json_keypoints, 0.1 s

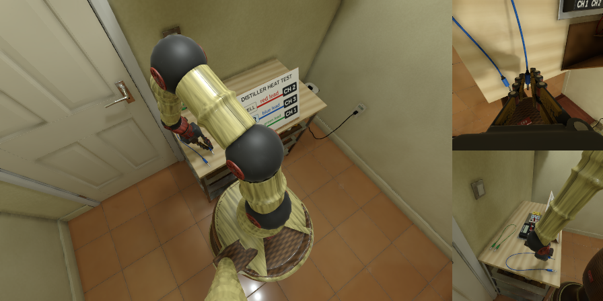R 455 -46 81, -25 -39 -89, -13 -89 43, 12. Base. Camera 28 156 957, 36 -27 -90, -60 -80 0
{"arm": {"points": [485.3, 1.3, 187.1, 457.5, -31.1, 73.7, 453.2, -60.1, 87.7]}, "base": [0.0, 0.0, 0.000]}

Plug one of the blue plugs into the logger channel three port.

{"arm": {"points": [506.5, -10.7, 201.6, 483.4, -59.4, 93.9, 478.1, -75.9, 104.4]}, "base": [0.0, 0.1, 0.000]}
